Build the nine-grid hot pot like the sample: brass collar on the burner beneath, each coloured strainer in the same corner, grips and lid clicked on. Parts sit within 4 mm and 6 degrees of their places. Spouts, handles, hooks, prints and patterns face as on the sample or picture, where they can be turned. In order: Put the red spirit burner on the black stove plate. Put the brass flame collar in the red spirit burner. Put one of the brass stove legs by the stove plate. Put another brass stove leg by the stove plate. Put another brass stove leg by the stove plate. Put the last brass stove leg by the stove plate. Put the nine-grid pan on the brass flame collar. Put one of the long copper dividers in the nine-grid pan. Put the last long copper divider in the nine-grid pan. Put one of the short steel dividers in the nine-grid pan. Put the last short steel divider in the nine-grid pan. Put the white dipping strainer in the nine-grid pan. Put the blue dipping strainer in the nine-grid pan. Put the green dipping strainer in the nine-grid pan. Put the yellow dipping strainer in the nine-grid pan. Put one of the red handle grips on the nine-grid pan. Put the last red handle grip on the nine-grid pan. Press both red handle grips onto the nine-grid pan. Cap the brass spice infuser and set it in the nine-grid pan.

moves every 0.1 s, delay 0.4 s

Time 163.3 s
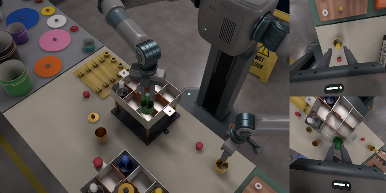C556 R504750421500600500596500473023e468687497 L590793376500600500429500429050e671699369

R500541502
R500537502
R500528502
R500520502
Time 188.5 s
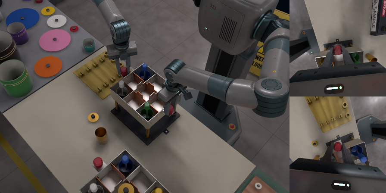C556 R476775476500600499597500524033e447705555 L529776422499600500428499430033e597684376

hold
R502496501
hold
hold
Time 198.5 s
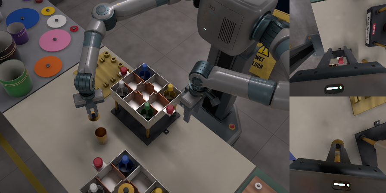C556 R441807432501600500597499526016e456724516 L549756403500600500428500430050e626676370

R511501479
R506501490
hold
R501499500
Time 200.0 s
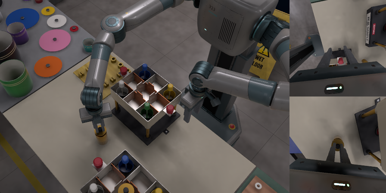C556 R451801410500600500597500526016e468721493 L549756403500600500428500430050e626676370

R501513501
R500515501
R500515501
R501514501
R501512501
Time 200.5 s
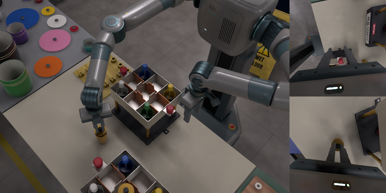C556 R451802411500600500597499526016e468722494 L549756403500600500428500430050e626676370

hold
hold
hold
R501512502
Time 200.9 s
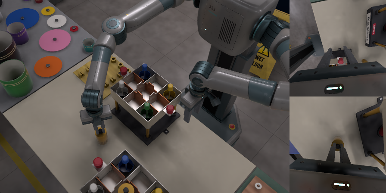C556 R450805410500600500597500526016e469723493 L549756403500600500428500430050e626676370

hold
hold
R501502502
R502491502500500500500
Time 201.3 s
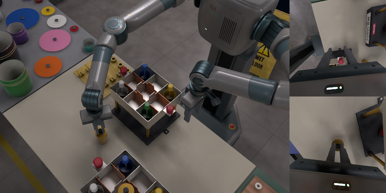C556 R450805410500600500597500526016e470724492 L549756403500600500428500430050e626676370

R505472505
R510452508
R518434514
R524428519500501500500
R527429521e487458520
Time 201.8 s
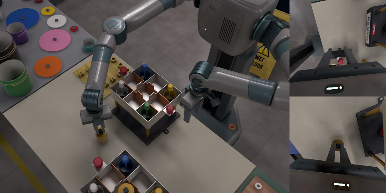C556 R450805410500600500597500526016e469724493 L549757402500600500428500430050e626676370

R529430522
R530431523
R532431524
R534432526
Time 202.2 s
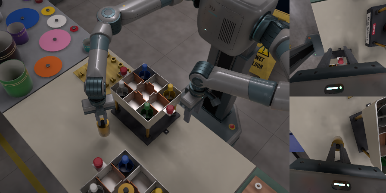C556 R456786414499600500597501526016e464714499 L549756403500600500428500430050e627676370

R536433527
R540437530
R544443532
R550459537
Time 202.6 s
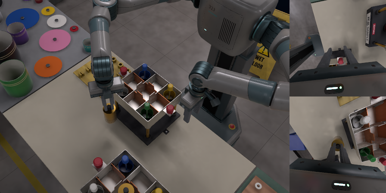C556 R464766420499600500597501525016e460701506 L549756403500600500428500430050e627676370

R556475541
R560492544500501499500
R560503545
R553508540
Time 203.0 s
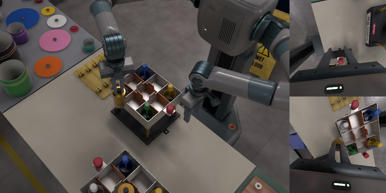C556 R477747429499600499597501525016e459690512 L549756403500600500428500430050e627676370

R543509532
R529507522e499500502
R517505513
hold
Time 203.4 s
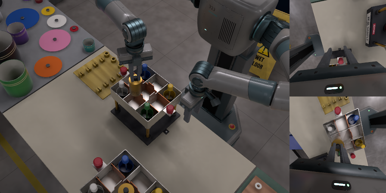C556 R494744442499600499597501525016e457687518 L549756403500600500428500430050e626676370

hold
hold
hold
R501499501
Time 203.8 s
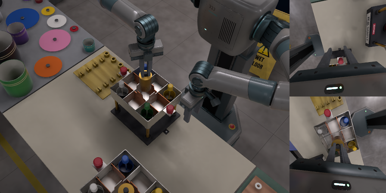C556 R503746448500600499597500524016e457686519 L549756403500600500428500430050e626676370

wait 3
R500506501501500500500
R499515501
R499529501
R500540501
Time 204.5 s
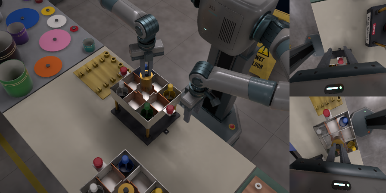C556 R503747449500600500597500524016e456686520 L549756403500600500428500430050e626676370

R500546502
R500546502
R500538502
R501529502
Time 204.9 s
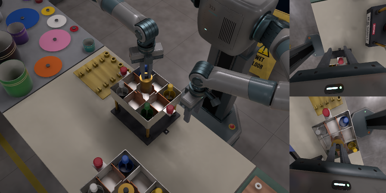C556 R503752449500600501597500524016e456689519 L549756403500600500428500430050e626676370

R501518501
R501510501
hold
hold
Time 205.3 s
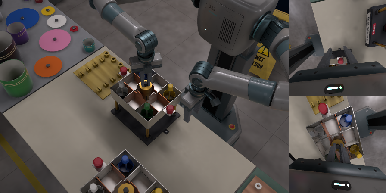C556 R503766449500600501597500524016e455697518 L549756403500600500428500430050e626676370

hold
hold
hold
R501501501500500499518 L502492499499500500540
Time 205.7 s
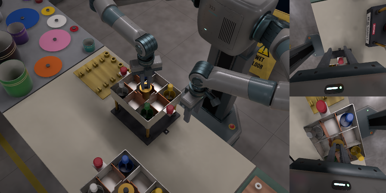C556 R503769449500600500597500524016e455700518 L549756403500600500428500430050e626676370

R501499501 L504485497499500500540
R500491501500500500500 L507474494500500501540
R499480503 L510467493500500501520
R494466511e500478509 L510468493
R488457522 L509473495
R477457538 L506483497
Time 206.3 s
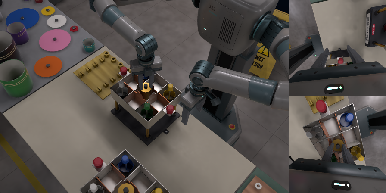C556 R503770449501600500597499524034e455701518 L549755402500600500428500430090e627675370

R469464551500500500540
R464473560500500500540
R461478564501500500540
R460483565501500500537e492499575
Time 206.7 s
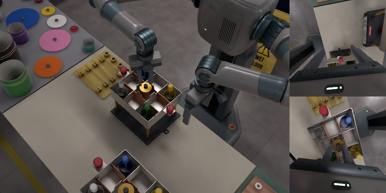C556 R502762451500600500597500524034e454695521 L552746400499600500428499430110e632672371

R460485566e496501577
R461488566e500503578 L501499501
R461491567
R461495565
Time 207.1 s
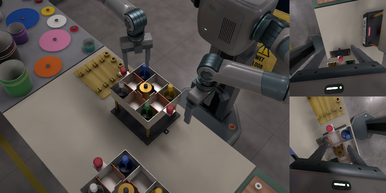C556 R491752467500600500597500524083e450692541 L553744399499600500428499430110e633672371

R463498562
R469501552
R476502540
R486502525
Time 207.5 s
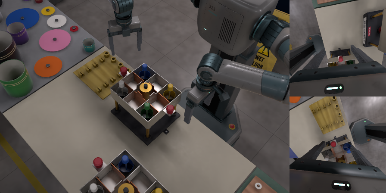C556 R479748487500600500597500524110e449692566 L553744399499600500428499430110e633672371

R493501513
hold
hold
R501499501
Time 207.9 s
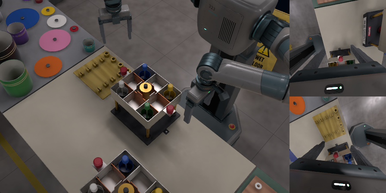C556 R468748504500600500597500525110e452697586 L552744400499600500428499430110e633672371

hold
hold
hold
hold
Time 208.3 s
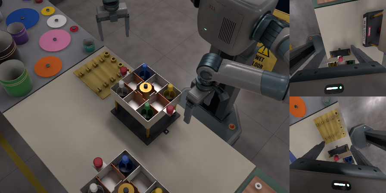C556 R466749507500600501597500524110e453698589 L552744399500600500428500430110e633672371

R502499499
hold
L501499500
hold
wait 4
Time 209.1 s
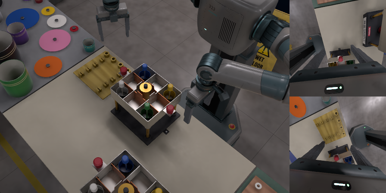C556 R466748507500600501597500524110e453698589 L552744399500600500428499430110e633672371

hold
hold
hold
hold
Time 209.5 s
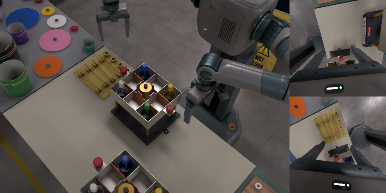C556 R466749507500600501597500524110e453698589 L552744399500600500428499430110e633672371

L502499500
hold
hold
hold
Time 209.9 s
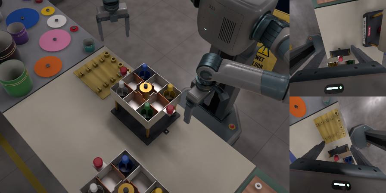C556 R466749507500600501597500524110e453698589 L552744399500600500428499430110e633672371

done
